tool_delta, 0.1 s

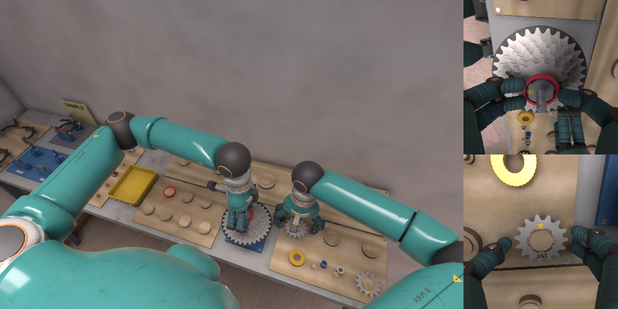R 111 731 365, -3 100 1, -93 -3 36, 73, tips 0 -45 145, 12 45 147, -12 45 147. L -30 647 360, 4 100 2, 37 -4 93, 34, tips 0 27 130, 12 -24 130, -12 -24 131. Base. Camera 749, -8 74 66, 99 10 0

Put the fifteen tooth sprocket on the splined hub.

R500500500500500500501t500499500i500499500m500500500 L500500505500500500485t500496498i500504499m500503499 B500500500
